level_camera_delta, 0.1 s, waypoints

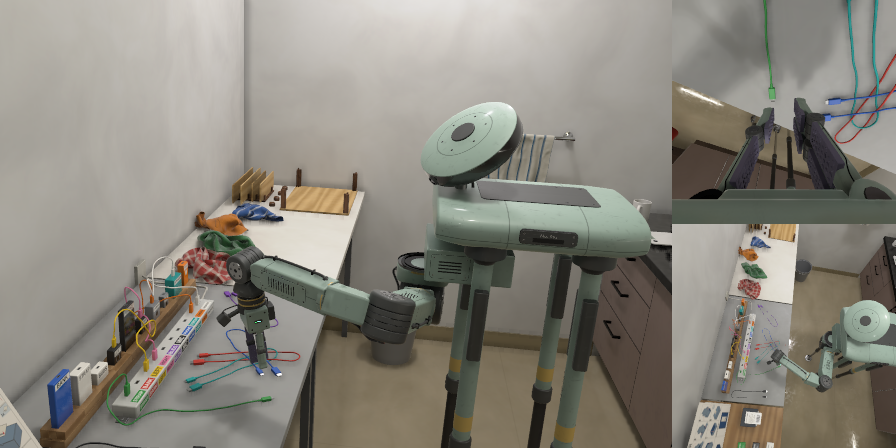R -146 808 1414, 13 99 6, -36 -1 93, 25. Base. Camera 1734, 1 31 95, 100 -4 0

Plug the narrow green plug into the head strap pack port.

R505500477500498500500 B500500500
